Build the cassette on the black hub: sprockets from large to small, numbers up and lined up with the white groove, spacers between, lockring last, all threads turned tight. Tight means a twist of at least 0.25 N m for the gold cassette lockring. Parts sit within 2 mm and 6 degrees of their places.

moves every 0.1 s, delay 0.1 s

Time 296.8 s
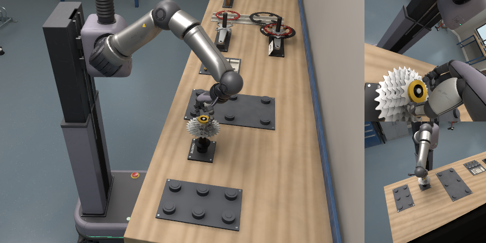C538 R516694497501600500423501564030t513510604i512568606m505537562r492534555e488618531

R499500502500434501500t500505500i500495500
R499501502500444501500
R499501502500461501500t500505500i500495500
R499501501500478500500t500504500i500494500
R500500500500490500500t500501500i501497500
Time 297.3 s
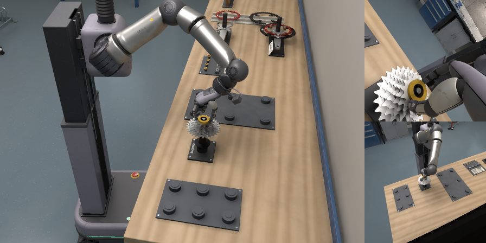C538 R515694498500600500400500501024t513514604i512564606m505537562r492534555e490621545

Rt500505500i501493499m500500499r500500499
R500500500t500508499i502490498m500500497r500500497
hold
R500500500500506500500t500509498i502489498m500500497
R500500500500525499500m500500497r500500498
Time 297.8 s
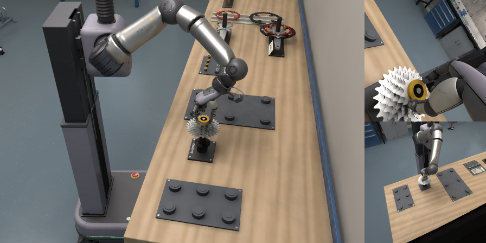C538 R515694498500600500400500496022t513515604i512563605m505537559r492534553e489621547

R500500500500547499500r500500498
R500500500500564500500m500500497r500500498
R499500500500572500500
R500500501501574500500t504509499m500500498r500500498
R500500501501575500500m500500498
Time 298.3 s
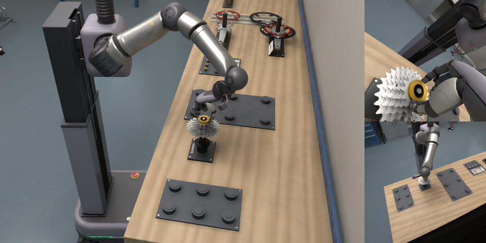C538 R515694498500600499426501568022t510515604i513562605m505537556r492534550e491623536

R500500501501575500500
R500500501500575500500i500491499m500501498r500501498
R499500501500575500500
R499500501500575500500
R499500501500575500500
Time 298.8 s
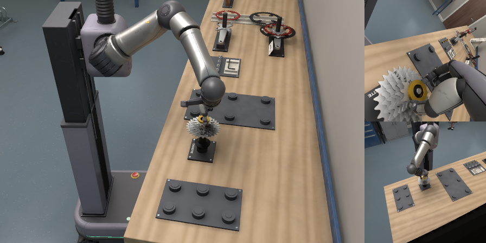C538 R516694498500600500508501600023t511515604i513562605m505538553r492535548e489619534

R500500500500575500500t504510499r500501499
R500500500500576500500e484485535
R499500500500576499500e475478535
R499500501500575499500e463470531
R499500501500575500500e455465526
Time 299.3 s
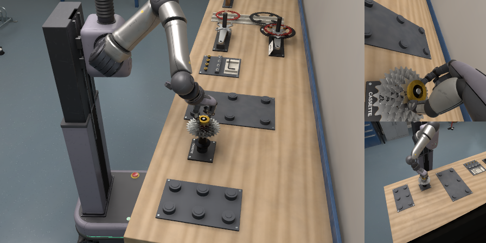C538 R516694497500600500594500535023t512514604i513561605m505538553r492536547e480610546

R499500501500575500500e451467522
R498500501500572501500e453471515
R498500502500560500500e463479508
R498500502500547501500
R500500502499537500500e478486486
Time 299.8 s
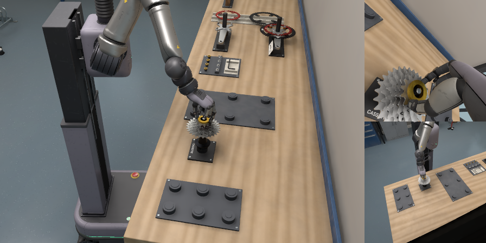C538 R515694497500600501588500452022t512515604i513562606m505538553r492536547e466601552

R501500501499532500500t504509499r500501500e477484467
R501500501499536500500
R501500501500548500500
R500500502501560501500
R500500502501569501500e524511496
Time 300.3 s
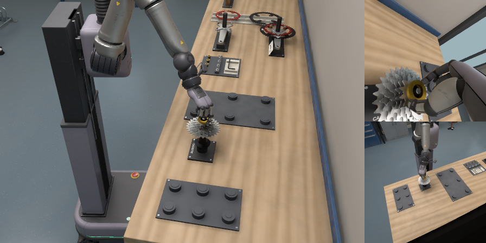C538 R515694497501600500550500414023t514514605i513562606m505538553r492536547e458595542

R500500503500573501500
R500500503500574501500e538520498
R500500503500574501500
R501500502500574500500
R501500502500574500500e537528484
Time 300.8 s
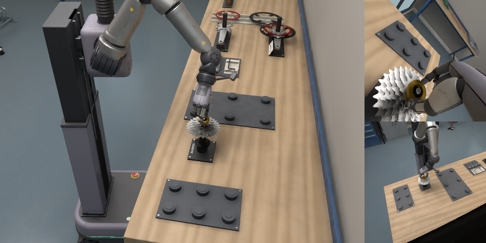C538 R515694497500600500446500416022t514515605i513562606m505538553r492537547e473603541

R501500502500574500500
R501500501500574500500
R500500500501575501500
R500501500500575501500e523525482
R500501500500575501500e522526492
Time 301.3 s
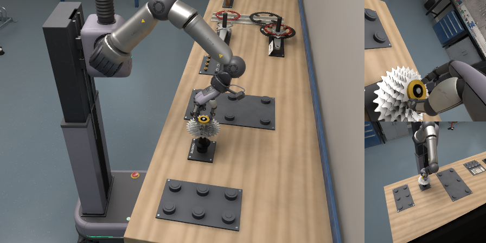C538 R515694498500600500400500502022t514515605i513562606m505538553r492537547e484613532

R500500500500571500500e519523500
R499501500500565500500e521528512
R498501500500559500500e527541526
R500498500500547500500t501505499i500496499e529549533
R501495501499530499500t501501500i500501500
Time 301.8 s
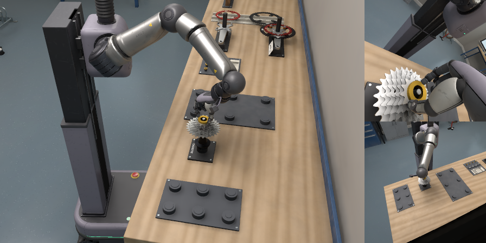C538 R515694498499600501433499575023t512514605i513561606m505538553r492537547e491622535

R501492500t502499500i500502500e510521515
Rt501498500i500503500
Rt500496500i500504500
Rt500496500i500506500m500499504r500498503
Ri500504500m500500505r500499504
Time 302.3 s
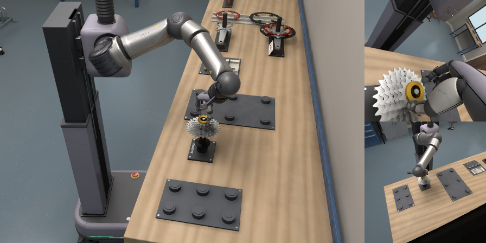C538 R515692497500600500449500586027t513512605i513566606m505538553r492536547e496631541

Rt500498500m500500505r500499504
Rm500500504r500499504
Rt500498500i500503500
Rt500492501i500509501m500500502
Rt500485500i500516500m500500502r500500502
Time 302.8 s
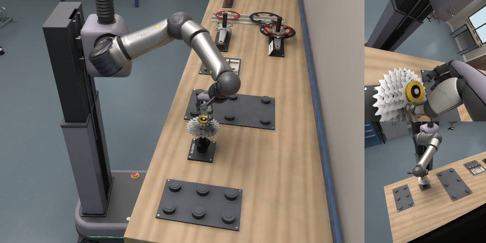C538 R516692497500600500449500586034t513508605i513572606m505537560r492534553e496631541

Rt499483499i500517498m500500502r500500502
Rt499487498r500500502
Rt500493498
hold
hold
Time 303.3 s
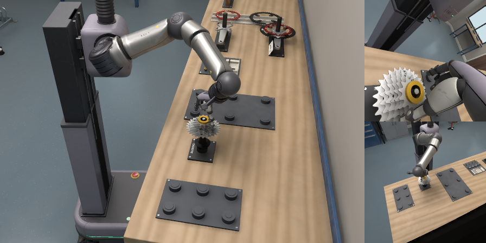C538 R516692497500600500449500586060t513490603i513589604m505537562r492534555e496631541

R499502502500478500500t500506501i500497501e498496503
R499504502500456500500t500510499i500491499
R500505502500437500500t500514493i500489496e494491516
R500505502500430500500t500514488i500487490e490486520
R499505501500428500500t500509493i500492495e483474517
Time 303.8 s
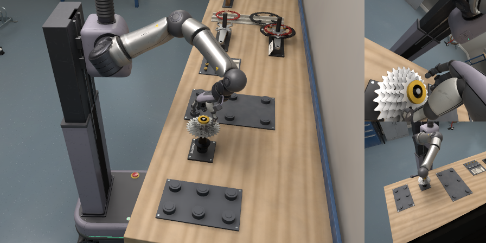C538 R515694498500600500416500555042t513502601i513578602m505537562r492534555e495631543

R499505500500428500500t500507500i501491499m500500499r500500499e476464512
R499503500500428500500t500501496i500498494m500500501r500500501e470455504
R500501501500427500500t500504498i501496499m500499500r500500499e465453500
R501500502499427500500t499497496i499503496m500500501r500500501e462455499
R501499502499427499500t500499500i500499498
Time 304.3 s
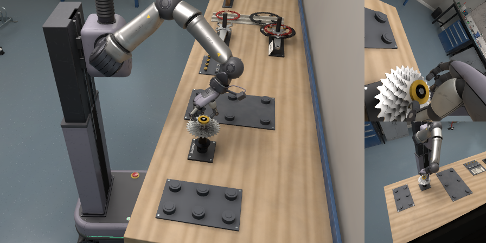C538 R515696497500600501413500452029t513511593i513569596m505537562r492534555e483613547

R501499502499427499500t500505499i500493496m500500498r500500499
R500498502500428500500t500501499i500501500m500499500r500499500e462472512
R500499502500428500500t500499498i500503499m500500501
R500499502500428500500m500500501r500500501
R500499501500428500500
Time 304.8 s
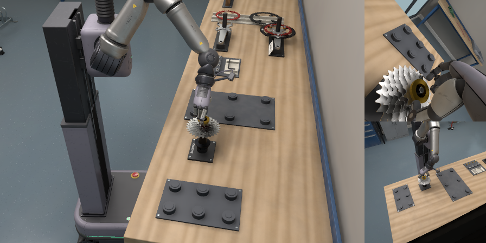C538 R515696497500600500493500400031t513510592i513570593m505537562r492533555e469602551

R500499502500428500500
R500499502500428499500
R500500502500428499500
R500500502500428499500e486490457
R500500502500427499500e496496458
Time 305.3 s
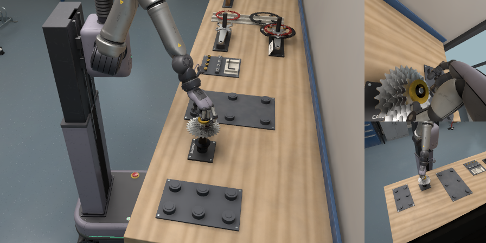C538 R516696497499600500573500432032t513509591i513570592m505537562r492534556e461597547

R500500502500427499500e514506472
R499500502500427500500e528514481
R498500503500428501500
R498500503500428501500
R497500502501428501500
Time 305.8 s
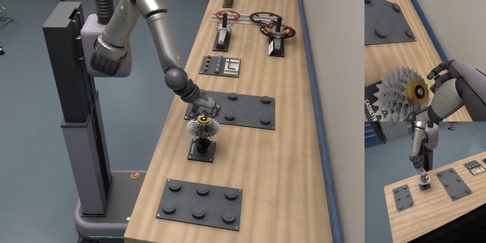C538 R516696498501600499597500525032t513509591i513570592m505537562r492534556e466599534

R497500501500428501500
R498499501500428501500
R498499501500428501500e521523474
R499499501500428501500
R498500500500429500500
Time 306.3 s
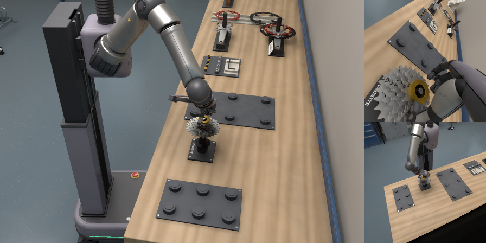C538 R516696498500600499532500595032t513509591i513570592m505537562r492534556e474606521

R499500500500429500500e528525505
R499499500500429500500e533526523
R500499501500428501500e534526538
R500499502500428501500e531527551
R500499502500428501500e525526560
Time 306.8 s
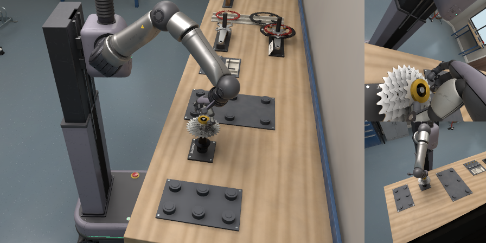C538 R516696497500600499431501573032t513509591i513570592m505537562r492534556e487618528

R499500502500429500500
R499501503500438500500
R499503502501450500500t500503499i500496499
R499503501500468501500t500504499i500495499
hold
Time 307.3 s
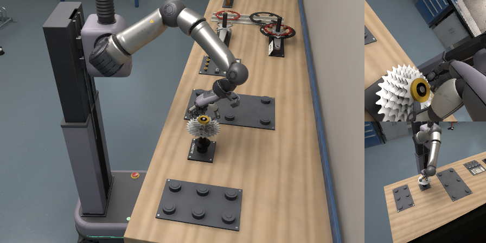C538 R515697498500600500400500505030t513510591i513569592m505537562r492534556e490621543

Rt501505500i501495500
R500499501500498500500i501495500
Ri501495500
Rt500502500i500501500
Rt500502500i500501500
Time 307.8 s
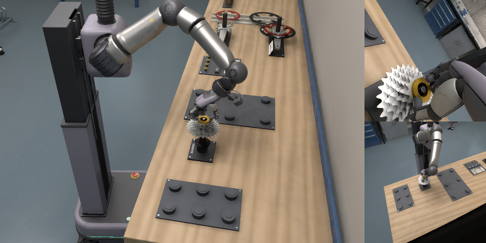C538 R515697498500600500400500496022t514516591i514563592m505537562r492534556e490621546

R500500501t499500499i500496499
Rt500501499i501494498m500500498r500500498
Rt500501499
Rt500502500i501495499m500500497r500500498
Rt500503500r500500498
hold
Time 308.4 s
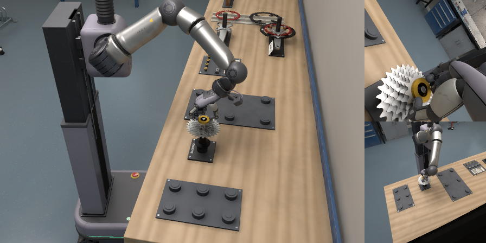C538 R515697498500600500400500496021t514516590i514562591m505537560r492534554e490621546

Ri500495499
Rt500503499
hold
R500500501500512500500
R500500501500532500500
R500500501500552500500t500505499i501493499m500500499r500501499
R500500501500564500500
R500500501500568500500
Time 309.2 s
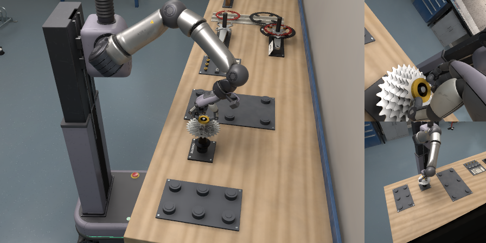C538 R515697498500600500405500530021t513516591i514562591m505537559r492534552e492623539

R500500501500570500500t501507498i501492498m500500498r500500499
R500500501500570500500
R500500501500570500500t501508497i501491497r500500498
R499500501500570500500
R499500501500571500500t501510497i502489497m500501499
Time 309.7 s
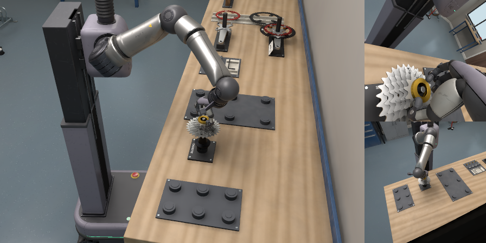C538 R516697498500600500468501595021t514516591i514562591m505537557r492535550e490621532

R499500501500571500500
R499500501500571500500
R499500501500570500500t501512496i501488496m500500498r500501499e486482522
R499500501500570500500
R499500502500570500500t502514496i501487495r500501498
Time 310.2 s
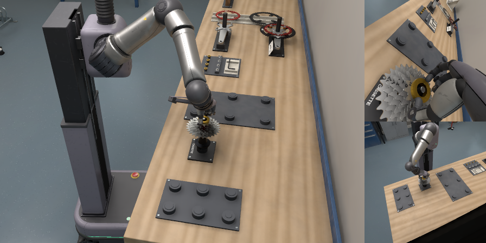C538 R516697497500600500552500586021t513516591i515562591m505538555r492535549e486616536

R500500501500571500500e477480536
R500500501500571500500e465471528
R500500501500571500500e455465519
R500500502500570500500e453466513
R500500502500570500500e457472510
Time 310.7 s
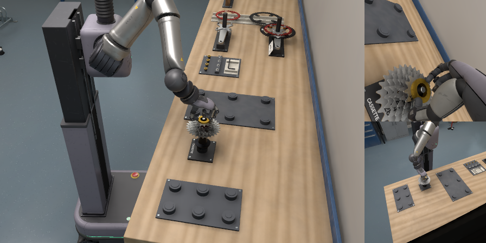C538 R516697497500600500600500507021t513515591i514561591m505537554r492536547e476607548

R500500502500570500500i502486495m500501499
R500500502500570500500
R500500502500570500500
R500500502500570500500
R500500502500570501500e512505486
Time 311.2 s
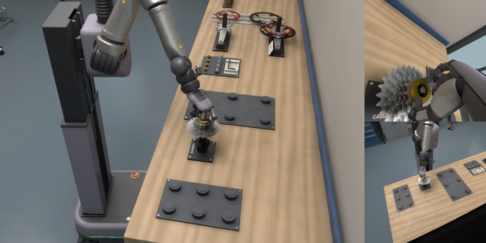C538 R515697497500600500563500422022t513515591i514561592m505538553r492536547e463598548

R500500502500570501500
R500500503500559501500
R500500503500538501500
hold
hold
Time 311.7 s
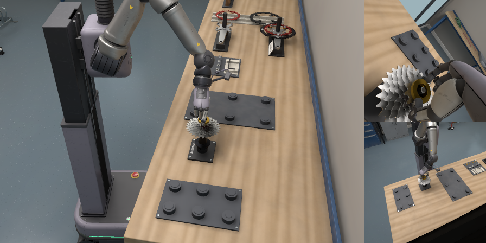C538 R515697497501600500482500402022t512515591i514561592m505538553r492536547e469601545

hold
hold
R500500502500522500500e512506493
R500500502500544500500
R500500502500562501500t503515495
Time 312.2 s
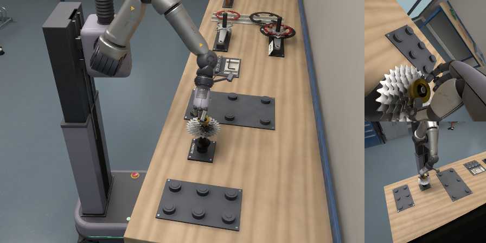C538 R515697497501600500468500405022t513515591i514561592m505538553r492536547e473603543

R500500502500569501500e532526481
R500500502501571501500
R500500502501571500500
R500500502500571500500
R500500502500568500500e519522478
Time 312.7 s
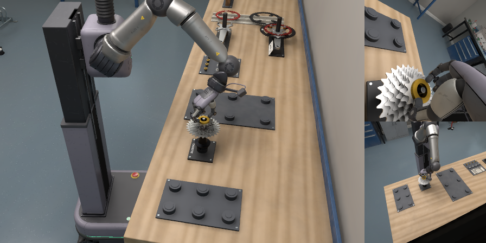C538 R515697497500600500408500461022t512516591i514561592m505538553r492536547e482611537

R501500502500550501500
R501500502500529500500
R501500502500512500500
Rt507514495
hold
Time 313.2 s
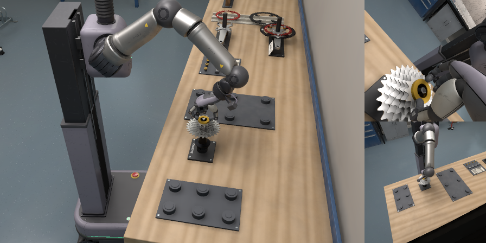C538 R515697497500600500402500522021t510516591i515562592m505538553r492536547e487617531

hold
R500500502500522500500e508510506
R500500501500542500500e511514504
R500500501500556500500e516521508
R499501501500559500500e522533520
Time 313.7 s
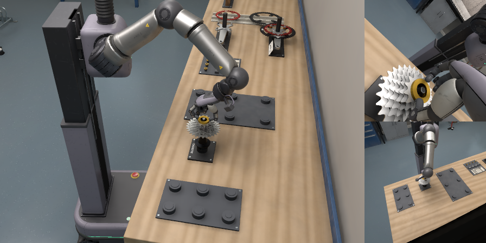C538 R515697498500600500408500539022t511516591i515562592m505538553r492536547e488619532

R500500501500549500500e525543528
R501500501499532500500t509514495
R501500501499516499500
hold
hold
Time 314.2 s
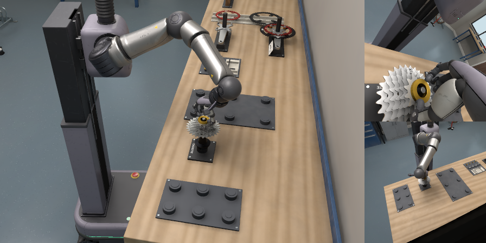C538 R515697498500600500444500583022t509516591i515562592m505538553r492536547e496631539

hold
Rt508512497i500488496
R500500501t504505499i500495499
Rt500499500i500501500
Rt500498500i500502500
Rt498496500i499504500
Rt499495500i500505500
